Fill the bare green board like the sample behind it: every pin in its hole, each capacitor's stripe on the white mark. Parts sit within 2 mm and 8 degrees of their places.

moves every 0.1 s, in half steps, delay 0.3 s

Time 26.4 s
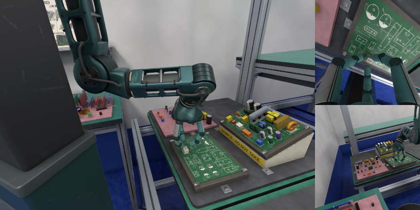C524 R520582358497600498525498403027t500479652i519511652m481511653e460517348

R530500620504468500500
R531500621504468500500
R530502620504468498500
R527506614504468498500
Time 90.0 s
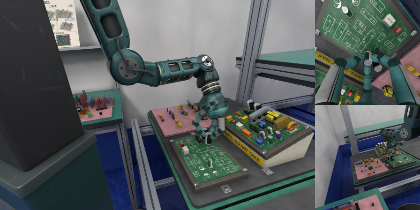C524 R543581365499600500461500592019t500483652i516509652m484509652e477515355

R500500500m511497495
R500502500t500505498i491495496m508498497
Rt500502499i497498499m503499499
Rt500499500i501500500m499500500
Rt500499500i501501500m499501500
Rt500498500i501501500m498501500
Rt500498500i502501500m498501500
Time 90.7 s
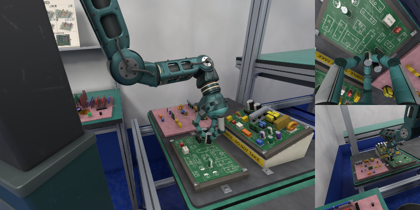C524 R543582365499600500461500592020t500483652i516509652m484509652e477515355

Rt500496500i503502500m497502500
hold
Rt500497500
hold
hold
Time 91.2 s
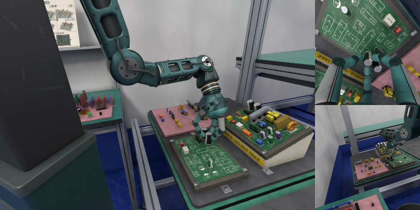C524 R543582365499600500461500592028t500478652i519511652m481511652e477515355

Rt500499500
Rm499500500
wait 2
R500492500t500499500i501501500m499501500
R501484502500498500500
R501472511500492500500
R501464529500482500500
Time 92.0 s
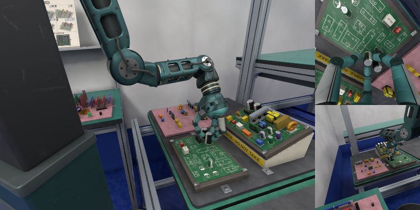C524 R543582365499600500461500592032t500476652i521512653m479512652e477515355

R502470557500464500500
R505484585502446499500
R508494611502432499500
R509498626502422499500
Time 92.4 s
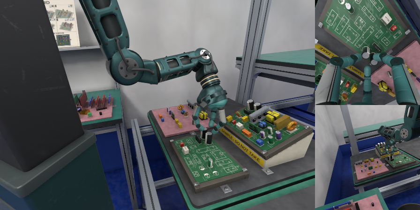C524 R543575369499600500453500588034t500475652i522513653m478513652e476515355

R509500630500418500500
R507500631502418499500
R509506630502418499500
R508512624502420499500
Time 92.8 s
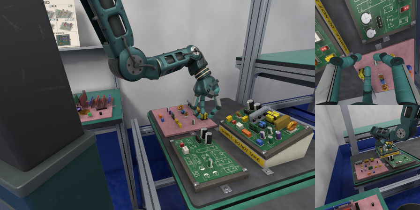C524 R545574393500600499415500553034t500475652i522513653m478513652e478514361

R506522607503432501500
R505530585503448501500
R504528552502468499500
R502518526502482499500
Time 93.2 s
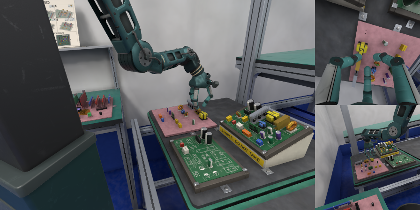C524 R546576420500600499400500496034t500475652i522513653m478513652e483511371

R501512506
R500506500
R502504499
hold
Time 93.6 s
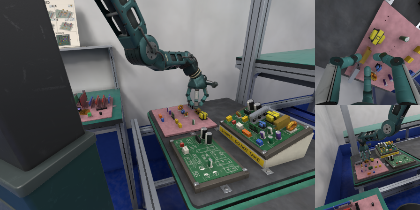C524 R547581430500600499403500474034t500475652i522513653m478513652e487507378

hold
R500500500
hold
hold
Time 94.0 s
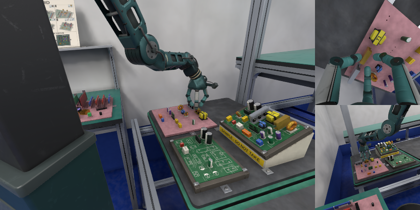C524 R547582430500600500403500475034t500475652i522513653m478513652e488507378

R500504500
R501510502500502500500
R501516502
R501518502
R498514501
R500508500
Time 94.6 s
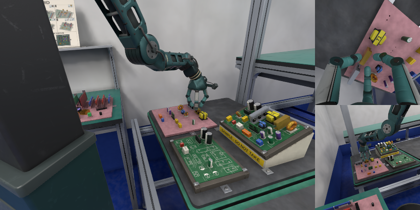C524 R547583430500600500403500475034t500475652i522513653m478513652e488507379

R500504500
hold
R500500500
Rt500503500i497498500m502499500
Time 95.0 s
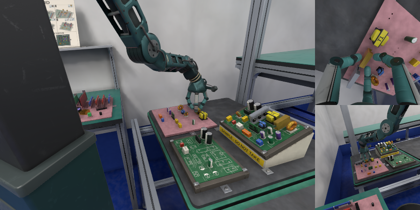C524 R547586430500600500403500476034t500475652i522513653m478513652e489506380

Rt500505500i495497500m504498500
Rt500505500
Rt500505500i495497500m504498500
Rt500505500i495497500m504498500
Rt500505500i495497500m504498500
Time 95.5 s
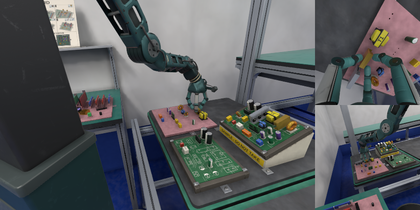C524 R547586430500600500403500476028t500478652i519511653m480511652e489506380

Rt500500499i500500499m504498500
Rt500499499i500500499m505497500
Rm505497499
Rm506497500
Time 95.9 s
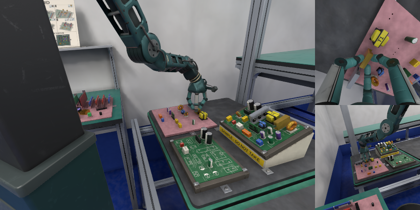C524 R547586430500600500403500476020t500482653i515509654m483510653e489506380

Rt500503499i497498499m503498498
Rt500507497i493496496m506496496
Rt500511496i489494495m509494494
hold
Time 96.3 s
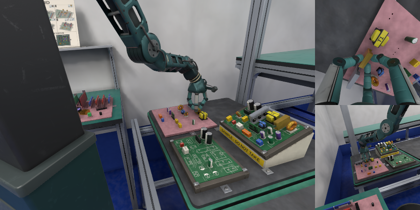C524 R547586430500600500403500476019t500479653i515509653m487507653e489506380

Rt500510496i494496497
R500496500i496497498m507495496
R500492500i496497498m506495496
R500486500i496497498m506495496
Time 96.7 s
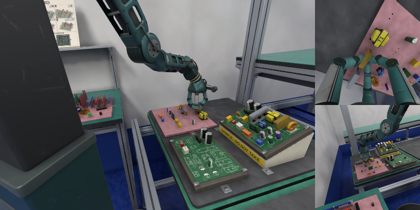C524 R547586430500600500403500476013t500480653i511506651m489506651e489506380

R500486500i496496497m506495496
R498490501i496496498m505494497
Ri497496498m505494497
Ri497496498m505494497
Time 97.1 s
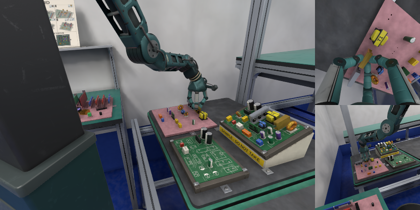C524 R547584430500600500403500476013t500480653i511506651m490506651e488506379

Ri497495497m505493496
Ri497495497m504493496
R502494499i498495497m504493496
R501484497i498495498m504493497
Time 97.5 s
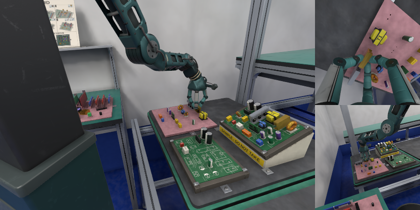C524 R547583430500600500403500476013t500480653i511506651m490506651e488506379

R499466494500502500500i498495498m504493497
R499450485500508500500t500511495i498495499m503493497
R500442460500520500500i498495499m503493497
R500446430498534501500i499495499m503493497
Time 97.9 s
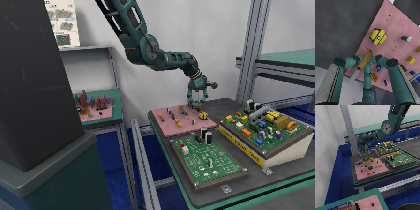C524 R547581430500600500403500476013t500480653i511506650m490506651e488507378

R499462402496550500500i499494498m503492497
R499480384496560500500i499494498m503492497
R499492372496564500500i499494498m503492497
R500498369496566500500i499494498m503492497
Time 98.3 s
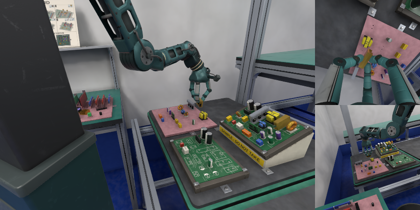C524 R547569419500600500400500494013t500480653i511506651m490506651e484510372

R499500368493566499500i499494499m503493498
R499502368493566499500i500494499m503493498
R499506368494566496500i500494499m503493497
R500512369494568496500i499494498m503493497
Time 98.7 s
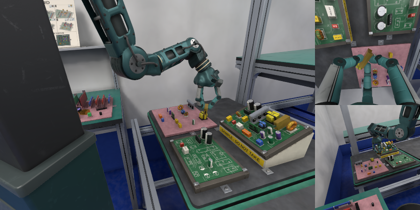C524 R547567392499600497409501540013t500480653i511506651m490506651e479514362

R498526370494566496500i499494498m503493497
R501540376494562496500i499494498m503493497
R499550393494554496500i500494499m503493497
R499550415494544496500i500494499m503493497
